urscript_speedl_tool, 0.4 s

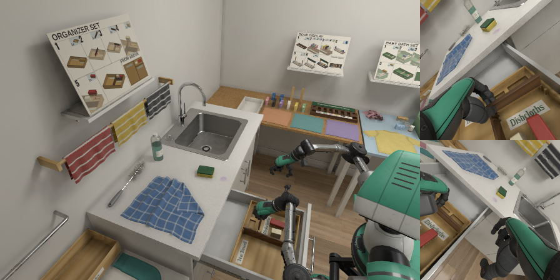R 388 935 956, 3 100 -3, -97 3 24, 39, tips 15 9 116, 15 84 117, 6 43 74, -10 40 66, -22 39 59. L 272 1047 770, 0 100 -1, 93 -1 -37, 3, tips 15 -38 124, 23 -56 125, 7 -56 125, -10 -43 56, -22 -42 51. Base. Camera 1164, 1 59 81, 100 -1 0

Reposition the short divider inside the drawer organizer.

speedl(in_tool([-0.024, -0.013, 0.004, -0.07, -0.02, -0.05]), a=5) # right
rq_move(149) # right
set_thumb([0.000, 0.000, 0.000]) # right
set_index([0.000, 0.000, 0.000]) # right
set_middle([0.000, 0.000, 0.000]) # right
set_ring([0.000, 0.000, 0.000]) # right
set_little([0.000, 0.000, 0.000]) # right
speedl(in_tool([0.007, 0.000, 0.015, 0.00, 0.00, 0.00]), a=5) # left
rq_move(254) # left
set_thumb([0.000, 0.000, 0.000]) # left
set_index([0.000, 0.000, 0.000]) # left
set_middle([0.000, 0.000, 0.000]) # left
set_ring([0.000, 0.000, 0.000]) # left
set_little([0.000, 0.000, 0.000]) # left
set_base([0.000, 0.000, 0.000])
